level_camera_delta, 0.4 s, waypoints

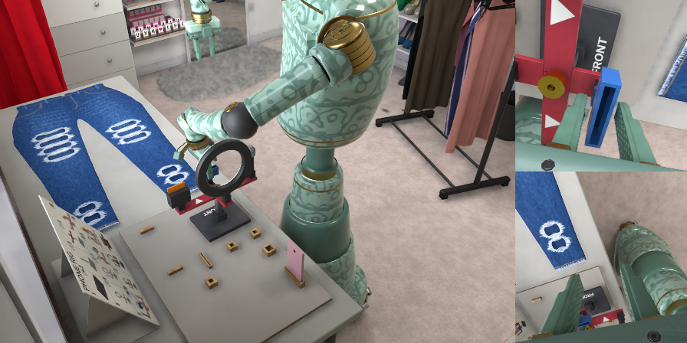R -199 684 1559, 0 100 0, 89 0 46, 41. L -189 952 1227, 11 99 8, -58 0 82, 31. Base. Camera 1144, -1 61 79, 100 2 0

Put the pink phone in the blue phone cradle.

R500500500 L503446499500500500503 B500500500
